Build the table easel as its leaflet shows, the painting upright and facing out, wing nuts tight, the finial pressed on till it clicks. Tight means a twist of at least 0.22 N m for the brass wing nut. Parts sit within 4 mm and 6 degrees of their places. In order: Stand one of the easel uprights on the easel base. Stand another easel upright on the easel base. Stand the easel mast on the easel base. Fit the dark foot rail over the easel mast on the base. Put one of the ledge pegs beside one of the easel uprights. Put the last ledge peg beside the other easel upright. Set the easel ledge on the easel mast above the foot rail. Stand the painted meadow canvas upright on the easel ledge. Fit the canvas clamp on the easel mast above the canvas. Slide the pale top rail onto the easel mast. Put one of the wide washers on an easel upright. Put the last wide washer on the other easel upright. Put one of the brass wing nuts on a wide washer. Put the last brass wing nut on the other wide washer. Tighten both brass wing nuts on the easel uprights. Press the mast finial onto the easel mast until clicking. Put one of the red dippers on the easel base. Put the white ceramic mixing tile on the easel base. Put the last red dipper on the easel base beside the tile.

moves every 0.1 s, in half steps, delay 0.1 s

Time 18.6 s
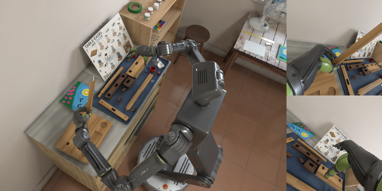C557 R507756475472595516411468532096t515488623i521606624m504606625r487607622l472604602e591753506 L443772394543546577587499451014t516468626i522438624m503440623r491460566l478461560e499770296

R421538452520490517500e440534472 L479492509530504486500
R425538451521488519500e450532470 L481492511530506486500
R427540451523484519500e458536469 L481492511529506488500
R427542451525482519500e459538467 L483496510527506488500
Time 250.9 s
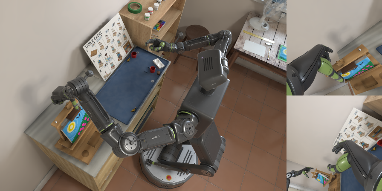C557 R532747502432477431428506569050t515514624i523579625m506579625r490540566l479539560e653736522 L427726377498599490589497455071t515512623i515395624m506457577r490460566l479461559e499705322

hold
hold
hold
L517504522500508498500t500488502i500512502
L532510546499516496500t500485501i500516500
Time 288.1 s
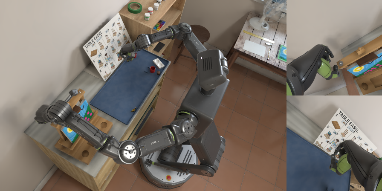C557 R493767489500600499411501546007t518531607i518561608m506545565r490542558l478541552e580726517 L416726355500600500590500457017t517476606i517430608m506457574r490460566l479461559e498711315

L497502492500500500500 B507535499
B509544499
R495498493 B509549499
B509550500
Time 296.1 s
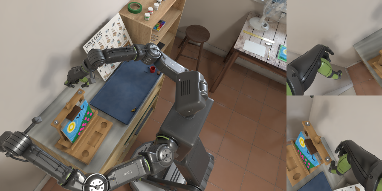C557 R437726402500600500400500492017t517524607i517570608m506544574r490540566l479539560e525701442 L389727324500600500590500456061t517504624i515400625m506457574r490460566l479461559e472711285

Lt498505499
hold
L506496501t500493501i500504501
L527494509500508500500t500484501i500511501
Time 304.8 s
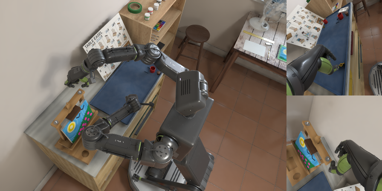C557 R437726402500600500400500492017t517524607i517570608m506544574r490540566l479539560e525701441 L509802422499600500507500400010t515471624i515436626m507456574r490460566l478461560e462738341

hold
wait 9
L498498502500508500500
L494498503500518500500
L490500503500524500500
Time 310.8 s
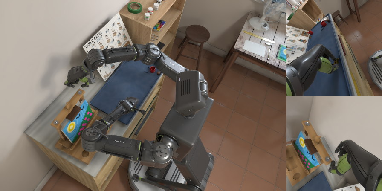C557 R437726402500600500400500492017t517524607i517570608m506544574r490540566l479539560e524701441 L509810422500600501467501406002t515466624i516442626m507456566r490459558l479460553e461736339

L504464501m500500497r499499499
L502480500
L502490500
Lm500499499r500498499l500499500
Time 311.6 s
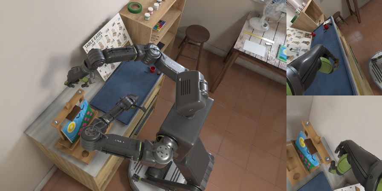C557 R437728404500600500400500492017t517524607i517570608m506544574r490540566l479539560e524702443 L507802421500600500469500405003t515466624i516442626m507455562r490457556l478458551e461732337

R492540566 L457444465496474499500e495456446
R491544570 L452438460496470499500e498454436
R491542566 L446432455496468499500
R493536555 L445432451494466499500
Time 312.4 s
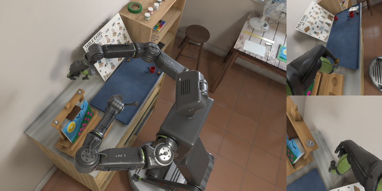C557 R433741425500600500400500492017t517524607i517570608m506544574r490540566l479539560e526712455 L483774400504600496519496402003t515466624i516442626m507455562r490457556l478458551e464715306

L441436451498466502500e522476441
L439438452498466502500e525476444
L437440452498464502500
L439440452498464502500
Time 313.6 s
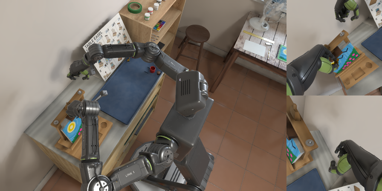C557 R433741425500600500400500492017t517524607i517570608m506544574r490540566l479539560e526712455 L439736368502600500585498447002t515466624i516442626m507455562r490457556l478458551e476707282

L425448468501466504500
L423450470500464502500
L426458475500468502500e495478527
L433468481501472504500e495480527
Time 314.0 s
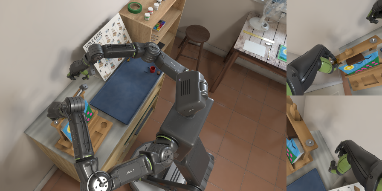C557 R433742425500600500400500492017t517524607i517570608m506544574r490540566l479539560e526712455 L422726360501600501596499471002t515466624i516442626m507455562r490457556l478458551e475703287

L458490489500482502500
L483514496500490502500
L496522499
L502518500
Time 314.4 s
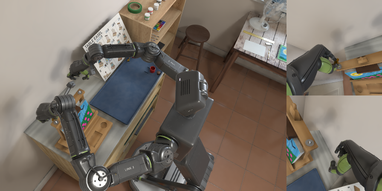C557 R433742425500600500400500492017t517524607i517570608m506544574r490540566l479539560e526712455 L415727358500600502598500480002t515466624i516442626m507455562r490457556l478458551e474703288

L504508501
L504502501
hold
hold
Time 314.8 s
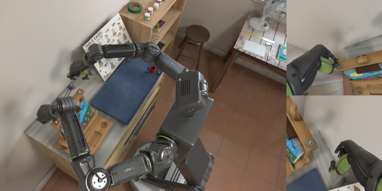C557 R433741425500600500400500492017t517524607i517570608m506544574r490540566l479539560e526712455 L415729358500600502598501480002t515466624i516442626m507455562r490457556l478458551e474703288

L504496501
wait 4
L504496503
Lt502488496i502511496
hold
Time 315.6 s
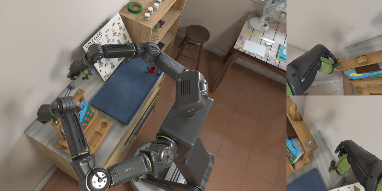C557 R433742425500600500400500492017t517524607i517570608m506544574r490540566l479539560e526712455 L415729359500600502598501480002t515466624i516442626m507455562r490457556l478458551e474703288

hold
L507494495
L511494491
L511494492
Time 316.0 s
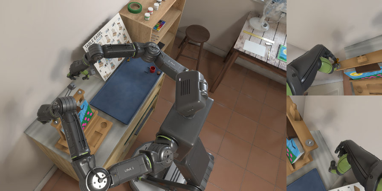C557 R433742425500600500400500492017t517524607i517570608m506544574r490540566l479539560e526712455 L416728358500600502598501480002t516465624i516441626m507455562r490457556l478458551e475703287

L509496495
L506496497
hold
hold
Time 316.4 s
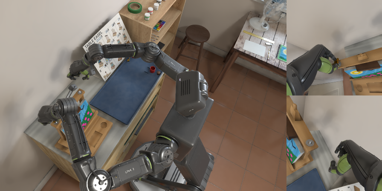C557 R433741425500600500400500492017t517524607i517570608m506544574r490540566l479539560e526712455 L417728357500600502598501480002t516465624i516441626m507455562r490457556l478458551e475704286

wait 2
L504502499
L506506499
L504510499
L504510499
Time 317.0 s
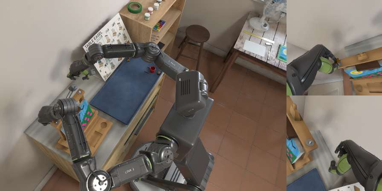C557 R433742425500600500400500492017t517524607i517570608m506544574r490540566l479539560e526712455 L417729357500600502598501480002t516465624i516441626m507455562r490457556l478458551e475705286

L504510501
L504508501500508500500
L502504502500544498500
L502502500500584498500e503528475
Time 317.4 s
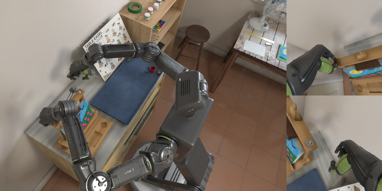C557 R433741425500600500400500492017t517524607i517570608m506544574r490540566l479539560e526712455 L417732357500600502596500473002t516465624i516441626m507455562r490457556l478458551e475707284

L502502500500600500500
R504498499 L502502500500602500500t498489496
L502502502500600498500
L502502502500600498500
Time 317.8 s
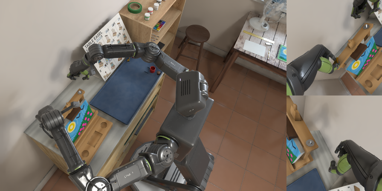C557 R433741425500600500400500492017t517524607i517570608m506544574r490540566l479539560e526712455 L417732356501600501553500415002t518465624i516441626m507455562r490457556l478458551e473712284

L502500502500602500500e468500567
L504500501500604500500
L504500501502572500500
L504502501502530498500
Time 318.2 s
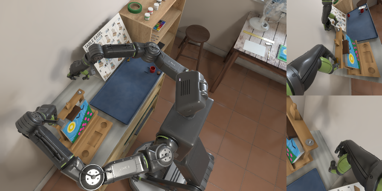C557 R433742425500600500400500492017t517524607i517570608m506544574r490540566l479539560e526712455 L417732357501600501483501401002t517465624i516441626m507455562r490457556l478458551e466712299

L506500499
Lt497489497
hold
hold
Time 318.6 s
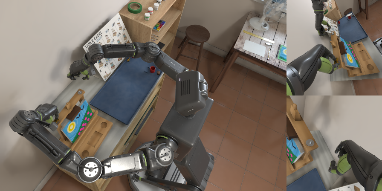C557 R433741425500600500400500492017t517524607i517570608m506544574r490540566l479539560e526712455 L417732357502600501477502403002t516465624i516441626m507455562r490457556l478458551e466712300

R502498502
Lt499491497i501510497
Lt500497499i501504499
Lt500501500i500499500
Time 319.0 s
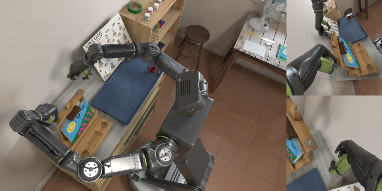C557 R433741425500600500400500492017t517524607i517570608m506544574r490540566l479539560e526712455 L417732357502600501477502403004t516466624i516440626m507455562r490457556l478458551e466712300

Lt500503500i500497500
Lt500504500i500496500
hold
Lt500501500m500501503r500502502l500501502
Lt499500500i499499500m500501506r500501504
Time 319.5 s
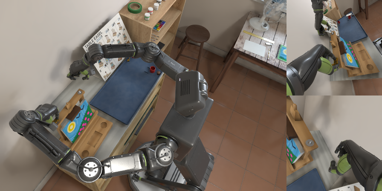C557 R433741425500600500400500492017t517524607i517570608m506544574r490540566l479539560e526712455 L417732357502600501477501403009t516470624i516437626m507455563r490457556l478458551e466712300

Lt499500500m500500506r500502507l501502505
L504492499500490500500m499500505l501501503
L504486499498482500500r500500504l501502503
L504478501498486502500m500500502r500500502l501501503
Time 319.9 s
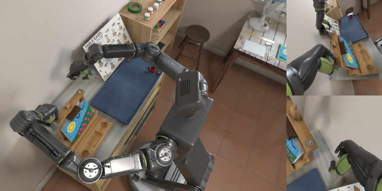C557 R433741425500600500400500492017t517524607i517570608m506544574r490540566l479539560e526712455 L417731357502600500483501401009t515470624i515436626m506456570r490459563l479460556e467712298

L504474501m500500502r500500502
L504474501m500500502l500500502
L504478501t500501500m500500502r500500502
L504486501m500500502r500501501l500500501
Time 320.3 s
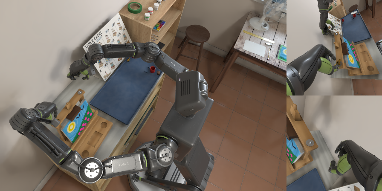C557 R433741425500600500400500492017t517524607i517570608m506544574r490540566l479539560e526712455 L417726357502600500486501401009t515470624i515436626m506456572r490459565l479461559e467710299

Lm500500502
hold
Lm500500501
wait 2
Rt500500501i500501502
Rt501495507i499507509
Rt502483516i498520516
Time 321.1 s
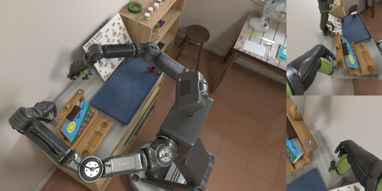C557 R433741425500600500400500492020t517523609i517572612m506544574r490540566l479539560e526712455 L417726357502600500485501401010t515471624i515436626m506456574r490460566l479461559e467709300

Rt501472516i498526514
Rt500470508i500525505
Rt498482501i501514499
Rt497491498
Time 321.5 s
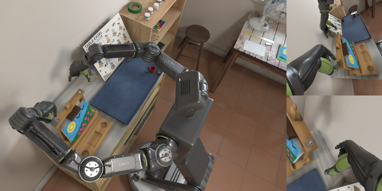C557 R433741425500600500400500492068t518491624i515604624m506544574r490540566l479539560e526712455 L417726357502600500485501401010t515471624i515436626m506456574r490460566l479461559e467709300

hold
hold
R519508522500502500500t499514501i499490501
R534520546500506500500t500517501i500489501e526504547
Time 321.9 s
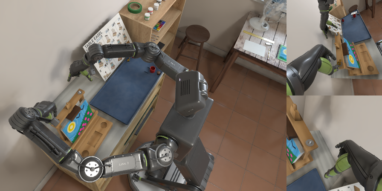C557 R434742426501600500400501492066t515491624i515602625m506544574r490540566l479539560e527712457 L417726357502600500485501401010t515471624i515436626m506456574r490460566l479461559e467709300

R543528567500508500500t500514501i500487501
R550530574500510500500t500512500i500487500
R553536580500510500500t500514500i500487500
R553536580500510500500t500513500i500489500
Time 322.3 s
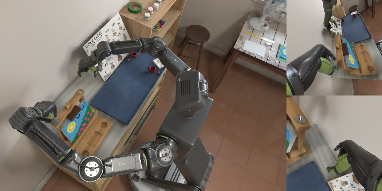C557 R444750442500600500400500499038t515511625i515584625m506544574r490540566l479539560e538715472 L417726357502600500485500401010t515471624i515436626m506456574r490460566l479461559e467709300

R553538582500510500500t500511500i500488500e558518555
R553538582500510500500t500509500i500488500
R553538582500512500500t500508500i500488500
R553538582500512500500t500508500i500495500
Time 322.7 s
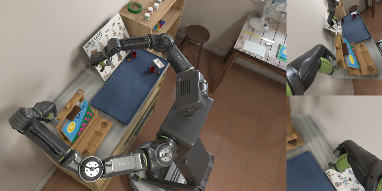C557 R455759461500600500400500508018t515524625i515569626m506544574r490540566l479539560e551720484 L417726357502600500486501401010t515471624i515436626m506456574r490460566l479461559e467709300

R553538582500510500500t500503500i500496500
R553540580500510500500t500500499e557522531
R553540580500510498500t500506498i501490498m500500499r500500499l500500499e554518525
R553540580500510500500t499500500i500499500m499500500r500500501l500499500e551520521
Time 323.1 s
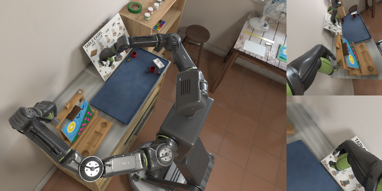C557 R466768479500600500401500516010t515528624i516564625m506544574r490540566l479539559e565725491 L417726357502600500485501401010t515471624i515436626m506456574r490460566l479461559e467709300

R553542580500510500500t500506499i500494498m500500499r500500499l500500499
R551540580500512500500t500499501i499504501m500500501r500500501l500500501
R551540582500512500500
R551542580500510500500
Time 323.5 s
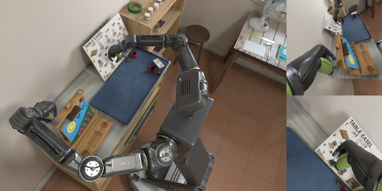C557 R477777497500600500403500524009t515530624i515564625m506543574r490540566l479539560e577730495 L417726357502600500486501401010t515471624i515436626m506456574r490460566l479461559e467709300

R551542578500510500500
R551542578500510500500e537516505
R551542580500510500500e533512504
R551544580502512500500e527512503
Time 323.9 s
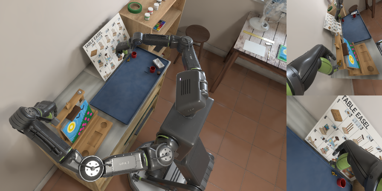C557 R487787515500600499405500532010t515529624i515565626m506544575r490540567l479539560e586734497 L417725357502600500485500401010t515471624i515436626m506456574r490460566l479461559e467709300

R550544576502512500500
R548540572500510500500
R540532561500508502500
R533528552500506502500
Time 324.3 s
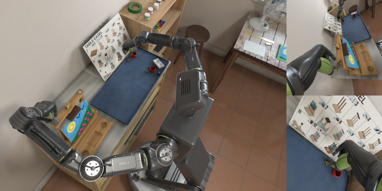C557 R497797531500600500408500539010t515529624i515565626m506544575r490540567l479539560e591738497 L417726357502600500486500401010t515471624i515436626m506456574r490460566l479461559e467709300

R525520535500504500500
R515512520502504500500
R507502509
hold
